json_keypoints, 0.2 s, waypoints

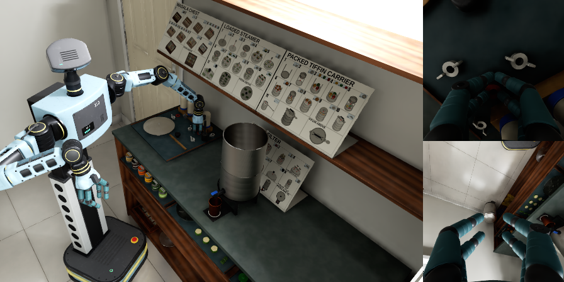R 383 -308 357, 29 0 -96, 0 100 0, 30, tips 18 -23 131, 19 23 131, -19 23 131, -19 -24 131. L 327 640 29, -3 -2 -100, -48 88 0, 0, tips 18 8 130, 19 -5 130, -19 -14 130, -19 14 130. Base. Camera 1072 -913 1317, -30 73 -62, 91 41 5
{"right": {"points": [348.5, -307.8, 472.4, 383.3, -333.1, 357.5, 383.3, -282.8, 357.5], "thumb": [18.4, -23.1, 130.9], "index": [18.6, 23.3, 130.7], "middle": [-18.6, 23.3, 130.7], "ring": [-18.6, -23.6, 131.1]}, "left": {"points": [331.0, 642.9, 148.5, 322.4, 649.1, 28.6, 332.0, 631.5, 28.7], "thumb": [18.4, 8.1, 130.4], "index": [18.6, -5.0, 130.4], "middle": [-18.6, -13.9, 130.0], "ring": [-18.6, 14.4, 129.9]}, "base": [0.0, 0.0, 0.000]}

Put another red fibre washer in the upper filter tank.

{"right": {"points": [348.2, -307.8, 472.5, 383.0, -332.9, 357.6, 383.0, -282.7, 357.6], "thumb": [18.3, -23.9, 130.8], "index": [18.6, 23.7, 130.5], "middle": [-18.6, 23.8, 130.6], "ring": [-18.6, -23.9, 130.9]}, "left": {"points": [331.1, 643.3, 163.5, 322.5, 649.4, 43.6, 332.1, 631.9, 43.7], "thumb": [18.4, 6.2, 129.6], "index": [18.6, -1.7, 128.8], "middle": [-18.6, -10.9, 129.2], "ring": [-18.6, 11.4, 129.1]}, "base": [-0.1, 0.0, 0.000]}
